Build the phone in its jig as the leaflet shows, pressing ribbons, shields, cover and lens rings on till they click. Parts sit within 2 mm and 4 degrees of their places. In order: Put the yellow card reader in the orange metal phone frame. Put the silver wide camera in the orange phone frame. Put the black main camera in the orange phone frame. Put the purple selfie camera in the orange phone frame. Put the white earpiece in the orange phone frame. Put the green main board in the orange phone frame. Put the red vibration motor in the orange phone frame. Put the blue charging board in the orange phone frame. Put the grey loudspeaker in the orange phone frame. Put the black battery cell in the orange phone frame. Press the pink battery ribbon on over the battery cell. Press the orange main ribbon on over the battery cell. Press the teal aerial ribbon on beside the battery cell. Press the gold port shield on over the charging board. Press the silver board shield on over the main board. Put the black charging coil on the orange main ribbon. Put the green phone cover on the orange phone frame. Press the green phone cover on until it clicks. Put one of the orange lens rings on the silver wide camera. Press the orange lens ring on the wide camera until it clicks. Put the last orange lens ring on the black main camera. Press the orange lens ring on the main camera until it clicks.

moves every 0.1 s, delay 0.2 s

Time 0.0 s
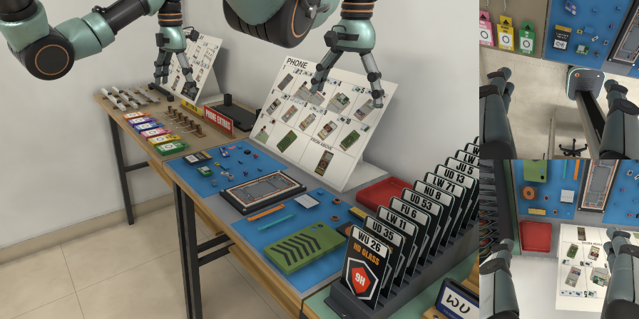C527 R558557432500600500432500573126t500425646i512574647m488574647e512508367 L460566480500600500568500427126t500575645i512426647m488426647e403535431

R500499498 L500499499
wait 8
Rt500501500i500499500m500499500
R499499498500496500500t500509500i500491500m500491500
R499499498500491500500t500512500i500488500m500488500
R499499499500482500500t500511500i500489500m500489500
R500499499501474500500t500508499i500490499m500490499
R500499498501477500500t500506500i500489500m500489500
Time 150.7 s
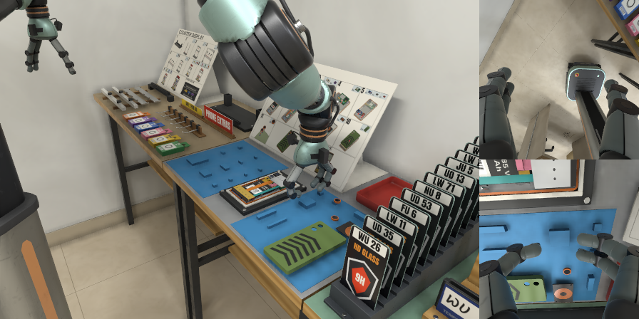C527 R547619424500600501583499556044t500469629i512530630m488530630e515519362 L356566526500600500596500472126t500575645i512426647m488426647e331534456

R533501450499500500500
R527502459
R522502468
R514503478
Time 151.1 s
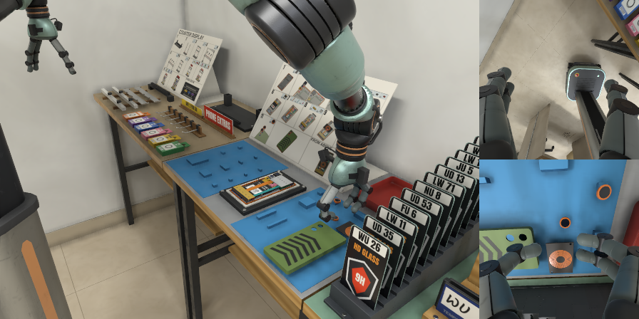C527 R561620404500600500583500556044t500469629i512530630m488530630e521510358 L356566527500600500596500472126t500575645i512426647m488426647e331534456

R509502486
R504502492
hold
R499501499
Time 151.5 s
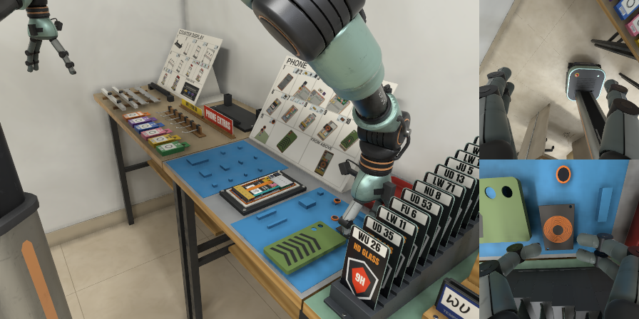C527 R567621396500600500583500556044t500469629i512530630m488530630e521509358 L356566527500600500596500472126t500575645i512426647m488426647e332534456

hold
hold
hold
R499502499m500501500
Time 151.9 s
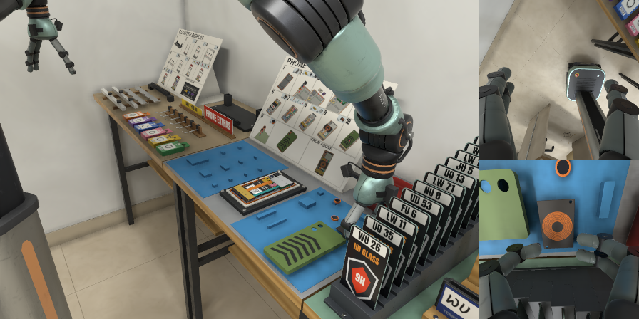C527 R567622396500600500583500556044t500469629i512530630m488530630e521510358 L356566527500600500596500472126t500575645i512426647m488426647e332535456

R499506499500501500500
R499507499
R499506499
R499504499
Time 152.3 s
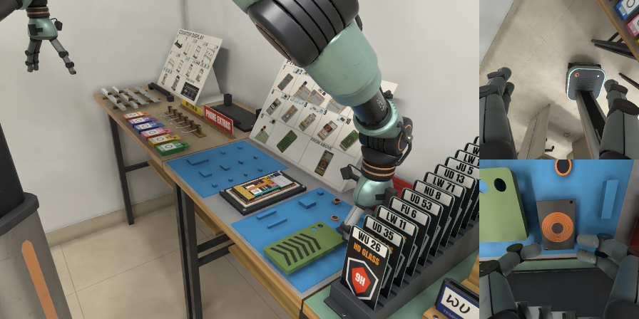C527 R567624395500600500583500555045t500469629i512530630m488530630e520512360 L356566527500600500596500472126t500575645i512426647m488426647e332535456

R499502499
R499501499
hold
hold
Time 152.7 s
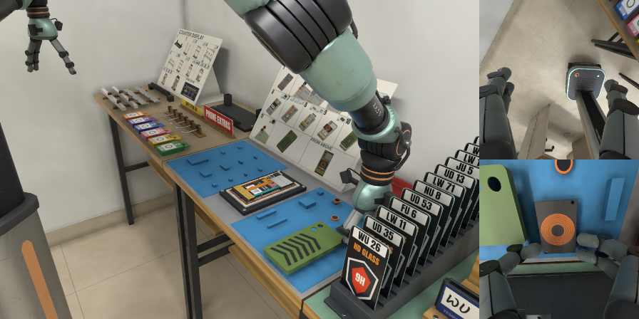C527 R567625395500600500583500555045t500469629i512530630m488530630e519514361 L356566527500600500596500472126t500575645i512426647m488426647e332535456

hold
Rt500506500i500495500m500495500
hold
Ri500495500
Rt500501499i500499499m500501500
Rt500502498i500499499m500499499
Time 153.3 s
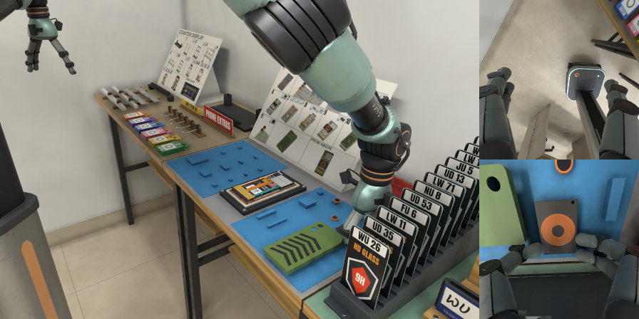C527 R567625395500600500583500555040t500471630i512528631m488528630e519514361 L356566527500600500596500472126t500575645i512426647m488426647e332534456

hold
R500498499t500503499i500498500m500498500
R499496499
R497491502
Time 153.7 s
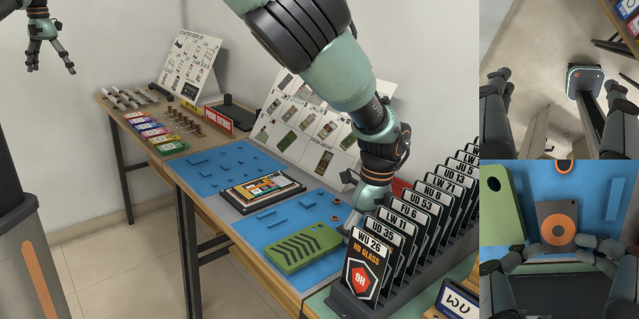C527 R567625395500600500583500555040t500471629i512528630m488528630e519514361 L356566527500600500596500472126t500575645i512426647m488426647e332535456

R493485506
R482482514
R469484525
R458489535
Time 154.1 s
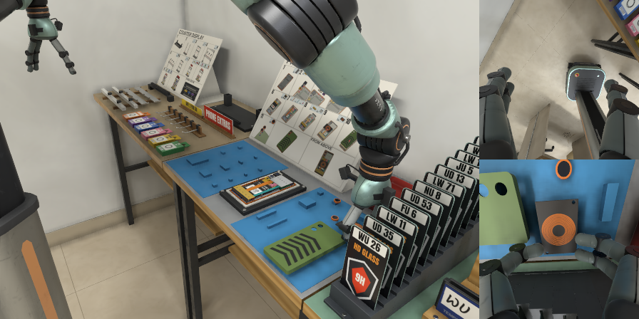C527 R565621397500600500583500555039t500472629i512528631m488528631e521509357 L356566527500600500596500472126t500575645i512426647m488426647e332535456

R453492541
R450495544
R449496544
R450498543
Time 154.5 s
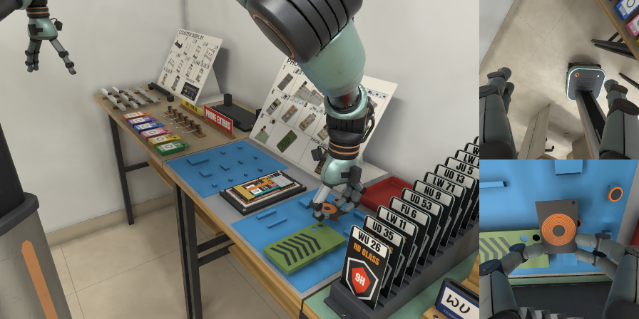C527 R548617412500600500583500555039t500472629i512528631m488528631e517513356 L356566527500600500596500472126t500575645i512426647m488426647e332535456

R453499541
R458500536
R465501529
R474502522
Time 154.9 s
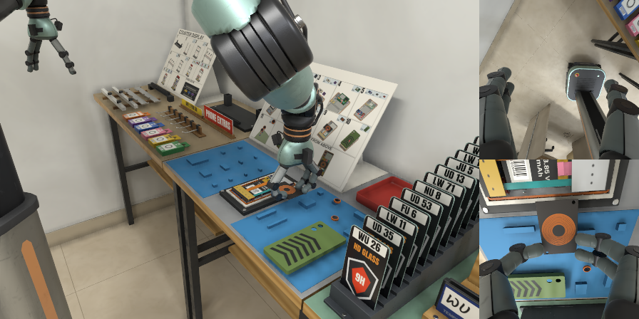C527 R529617429500600500583500555039t500472629i512528631m488528631e504527362 L356566527500600500596500472126t500575645i512426647m488426647e332535456

R482502515
R490502508
R495503502
hold
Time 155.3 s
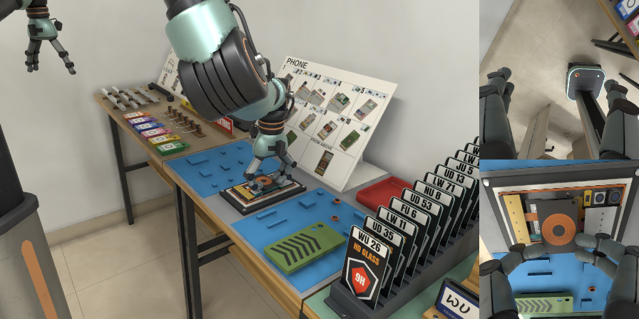C527 R519618438500600500583500555039t500472629i512528631m488528631e496533367 L356566527500600500596500472126t500575645i512426647m488426647e332535456

hold
R500499500
hold
hold
R499503498501500499500
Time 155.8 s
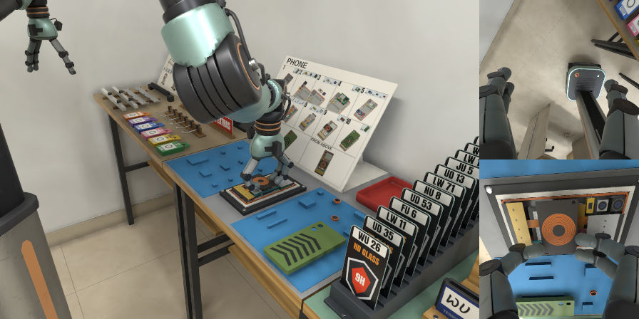C527 R518619438500600500583500555039t500472629i512528631m488528631e495533367 L356566527500600500596500472126t500575645i512426647m488426647e331535456

R498505498502500498500
R498506498502500498500
R498505499502500498500
R499504498
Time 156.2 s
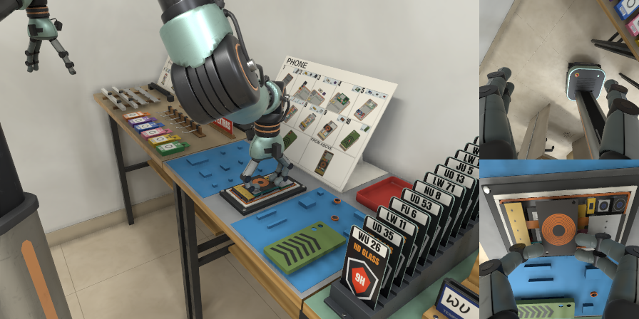C527 R518620438502600501583498555039t500472629i512528631m488528631e494534366 L356566527500600500596500472126t500575645i512426647m488426647e331535456

R500502499
hold
hold
hold
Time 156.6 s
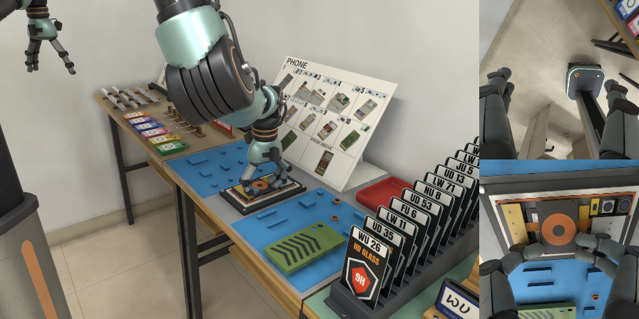C527 R518622438503600503583496555039t500472629i512528631m488528631e493534366 L356566527500600500596500472126t500575645i512426647m488426647e331535456

Rt500501500i500498499m500499499
Rt500499500i500499500m500499500
Rt500498500i500502500m500502500
Rt500497500i500504500m500504500
Rt500497500
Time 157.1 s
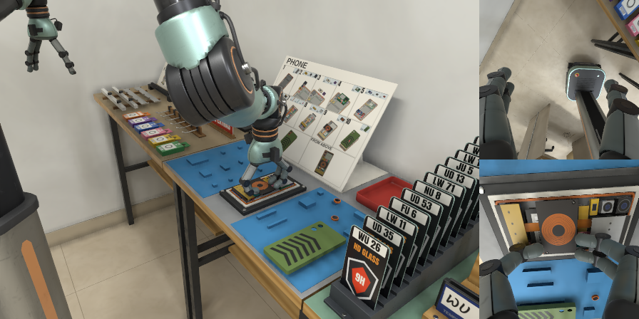C527 R518622438503600503583496555040t500471629i512528631m488528630e493534366 L356566527500600500596500472126t500575645i512426647m488426647e332535456

Rm500502500
hold
hold
hold
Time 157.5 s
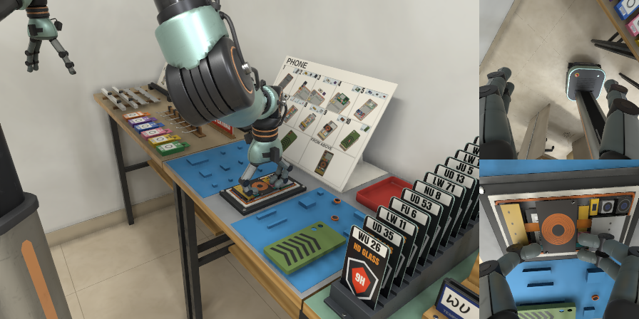C527 R518622438503600503583496555046t500468629i512531631m488531631e493534366 L356566527500600500596500472126t500575645i512426647m488426647e332535456

R499496499
R500491496500498500500
R502485491500493500500
R506484483500485500500
R509487473499476500500
R512490465499468500500
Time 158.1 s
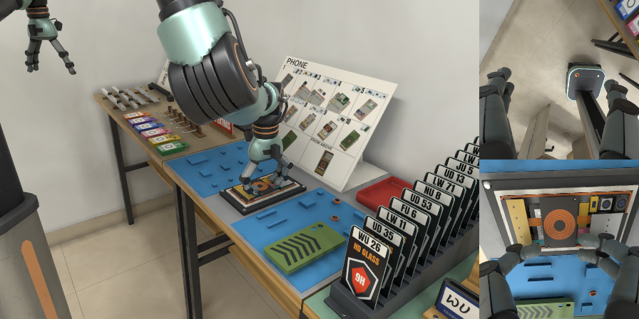C527 R518618436503600503580496561046t500468629i512531631m488531631e497530361 L356566527500600500596500472126t500575645i512426647m488426647e331535456

R513492460499464500500
R514495459499463500500
R514497460498464500500
R514497460498464500500
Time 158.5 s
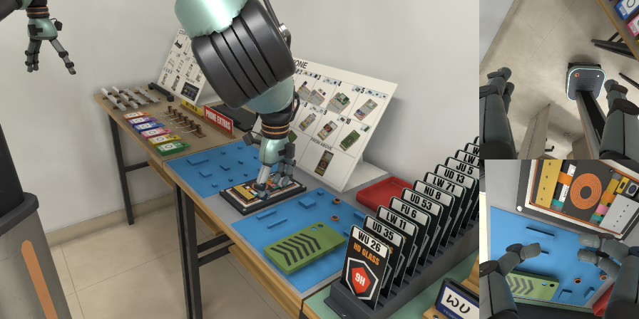C527 R524614421502600502545497589046t500468629i512531631m488531631e508517350 L356566527500600500596500472126t500575645i512426647m488426647e331534456

R514497459499462500500
R513499461499464501500
R513500461499465500500
R512500465499469500500
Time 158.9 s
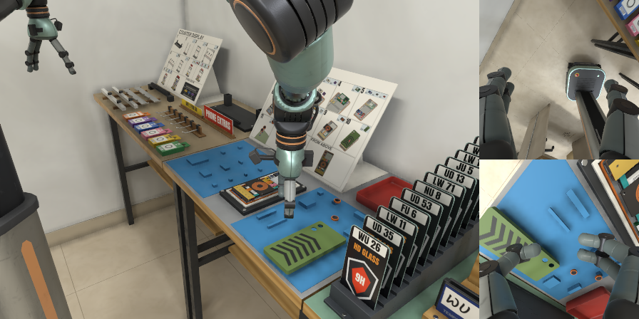C527 R530613405501600501493499600046t500468629i512531631m488531631e518501345 L356566527500600500596500472126t500575645i512426647m488426647e332534456

R510501470499473500500
R507501478499480500500
R504502485500486500500
R502502491500492500500
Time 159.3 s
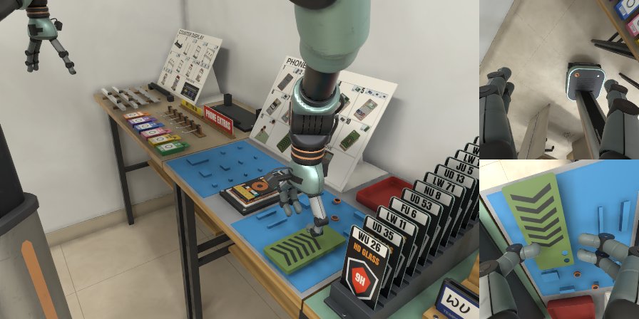C527 R534614392501600500453500588046t500468629i512531631m488531631e523492344 L356566527500600500596500472126t500575645i512426647m488426647e332535456

R500502495
R500501498500499500500
hold
hold
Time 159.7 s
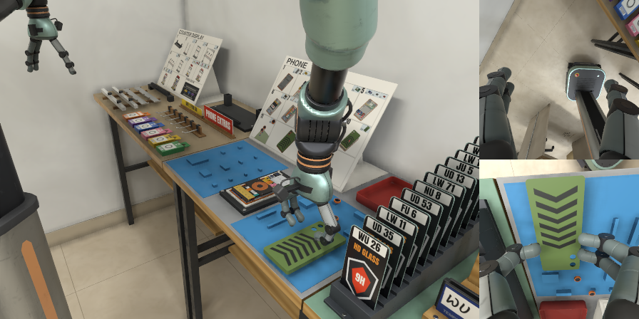C527 R535615389500600500445500583046t500468629i512531631m488531631e523492344 L356566527500600500596500472126t500575645i512426647m488426647e332534456

hold
R499500499t500496505i500507509m500507509
Rt500490513i500512515m500512515
R499501499t500483515i500512513m500512513
R499501499i500509507m500509507
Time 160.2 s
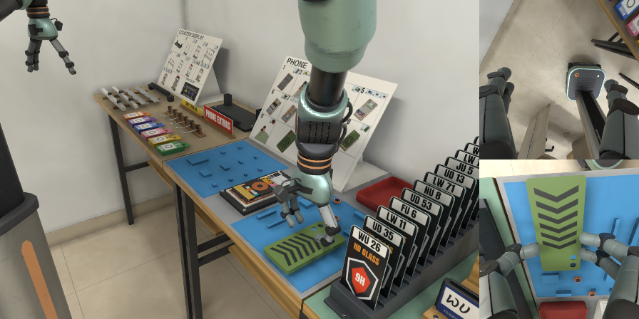C527 R536616389500600500444500583058t500464635i512539639m488538639e522493344 L356566527500600500596500472126t500575645i512426647m488426647e332535456

R499502499i500506503m500507503
Ri500504501m500504501
R499501499
R500501499t500500499
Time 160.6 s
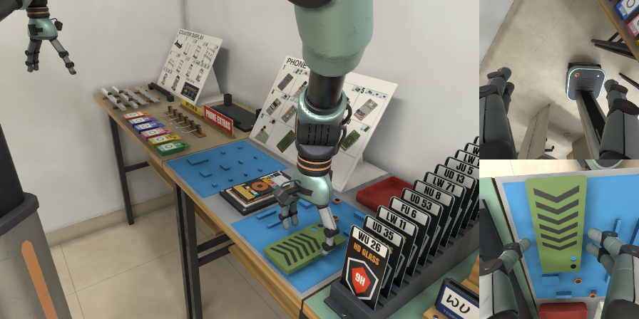C527 R535617389500600500444500583082t500450646i512549647m488549646e521494343 L356566527500600500596500472126t500575645i512426647m488426647e332535456

R500501499
R499501499t500499500
R499501499
R499501499
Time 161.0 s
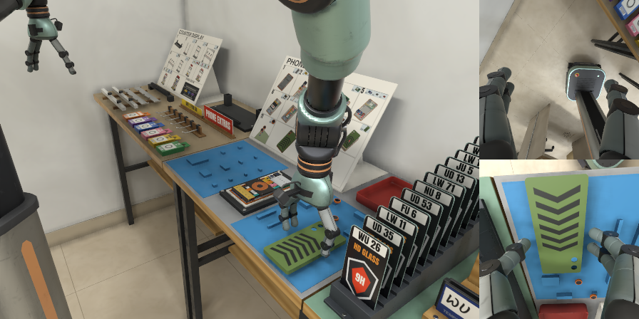C527 R536617389500600500444500583083t500450645i512549647m488549646e521495343 L356566527500600500596500472126t500575645i512426647m488426647e332534456

R499503500
R499506500
R499507499
R499506499
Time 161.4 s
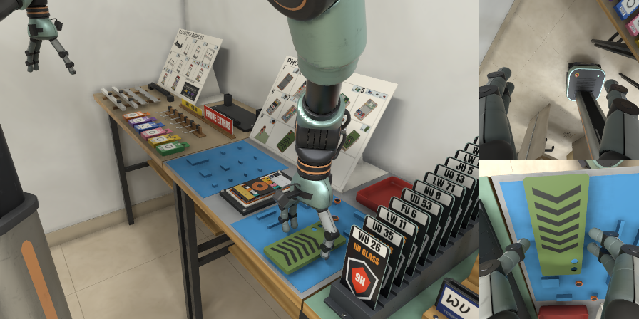C527 R536619389500600500444500583083t500449646i512549647m488549646e519498343 L356566527500600500596500472126t500575645i512426647m488426647e332534456

R499504499
hold
R500501499
hold
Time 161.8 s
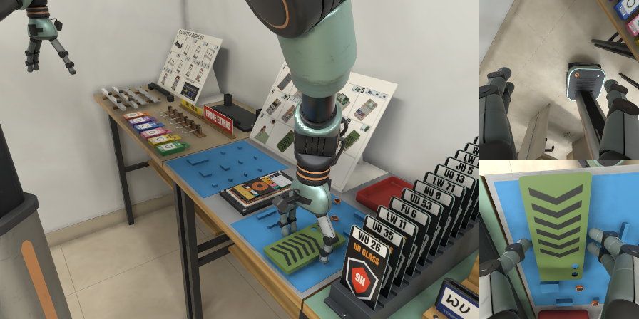C527 R535621389500600500444500583083t500449646i512549647m488549646e516501342 L356566527500600500596500472126t500575645i512426647m488426647e332534456

hold
hold
Rt500505500i500495500m500495500
hold
Rt500505500i500495499m500495499
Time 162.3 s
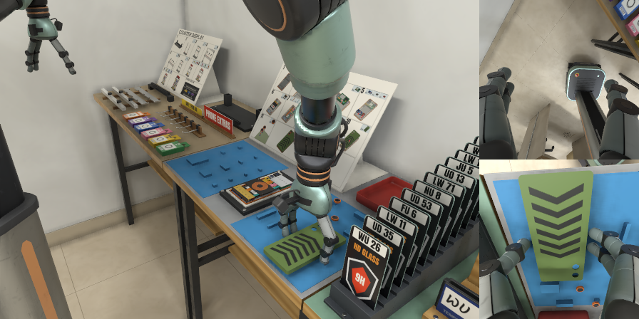C527 R536621389500600500444500583082t500450646i512549647m488548646e516501342 L356566527500600500596500472126t500575645i512426647m488426647e332534456

Ri500495496m500495496
Rt500498500i500498499m500498499
Rt500502500i500498501m500497501
R499497499t500504500
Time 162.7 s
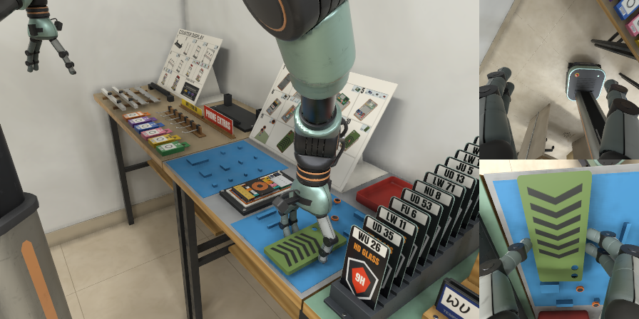C527 R536621389500600500444500583074t500452646i512543644m488543644e516501342 L356566527500600500596500472126t500575645i512426647m488426647e332535456

R499495499t500506500i500496500m500496499
R498490504
R496484511
R491481526
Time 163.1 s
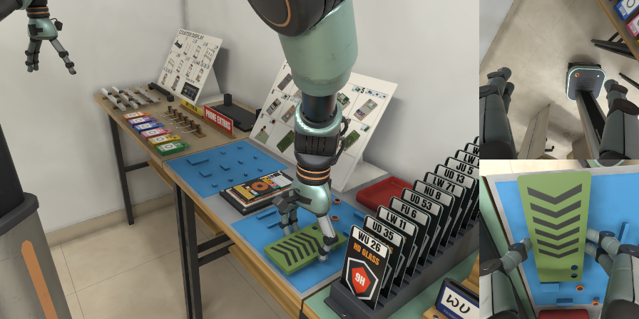C527 R535620389500600500444500583073t500453646i512543646m488543645e518499342 L356566527500600500596500472126t500575645i512426647m488426647e332535456

R485484543
R480488558
R477492565
R477495566
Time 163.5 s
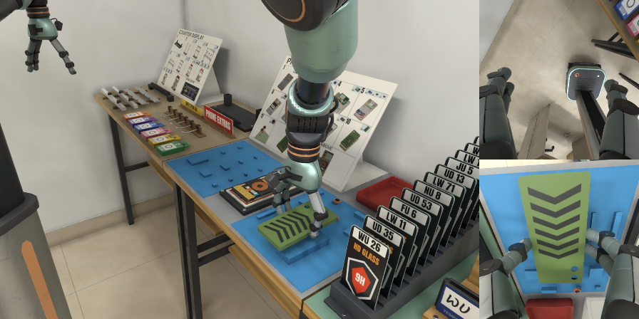C527 R530614405500600500444500583073t500453646i512543645m488543644e517503346 L356566527500600500596500472126t500575645i512426647m488426647e332535456

R478498565
R480499560
R483500549
R487501536
